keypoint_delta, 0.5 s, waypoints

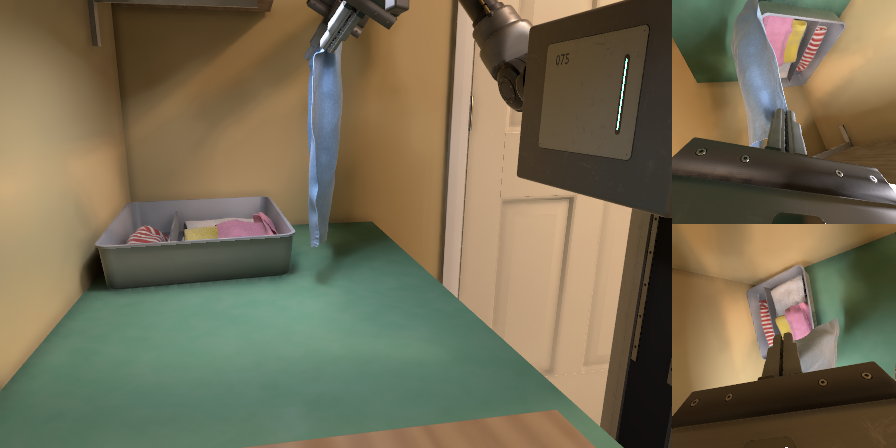R -46 -95 1007, -52 83 20, 85 48 24, 2. L -9 -95 795, -54 68 50, -84 -44 -31, 2. Base. Camera 301, 0 24 97, 100 0 0

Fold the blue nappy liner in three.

R478496544487483519478481518 L482493550485489494476488492 B500500500
